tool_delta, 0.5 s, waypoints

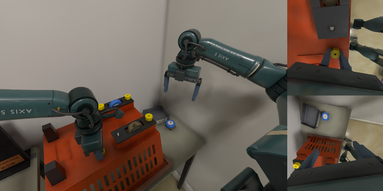R 150 294 444, 0 100 0, 84 0 -54, 110. L -147 395 242, 0 100 0, 30 0 -95, 27. Base. Camera 659, 0 57 82, 100 0 0

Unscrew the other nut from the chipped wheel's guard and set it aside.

R484494500500500548460 L500500467500500500515 B500500500
